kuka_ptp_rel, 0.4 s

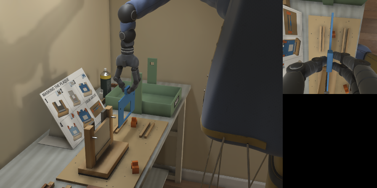R joints 110 53 -121 125 -71 1 -25, 610 -307 249, 1 0 -100, -100 -7 -1, 7, tips 0 -16 176, 15 14 178, -15 14 177. Torso joints 853. Camera 1 1133 843, 32 -87 -37, -94 -35 1

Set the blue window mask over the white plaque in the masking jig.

PTP_REL {A1 -1.56, A2 -7.58, A3 2.14, A4 4.88, A5 1.06, A6 -0.65, A7 12.28}
GRIP(0.0)
